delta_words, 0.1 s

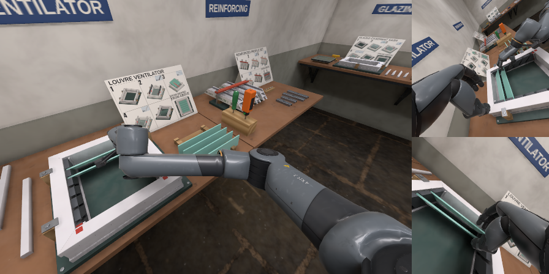R -310 398 418, -23 93 29, -63 -37 68, 34, tips 17 21 124, 26 72 125, 6 72 124, -13 40 65. L -543 202 284, 8 99 14, -52 16 -84, 42, tips 17 -17 123, 26 -76 124, 6 -76 125, -13 -40 67. Base. Camera 499, 0 63 77, 100 0 0

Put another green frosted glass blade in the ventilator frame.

R right 47 up 10 away 23 tipnear 3 tipright 2 open 1t500500500i500500500m500500499r500500502 L right 0 tipaway 0 open 1t500500500i500500500m500500499r500500501 B500500500
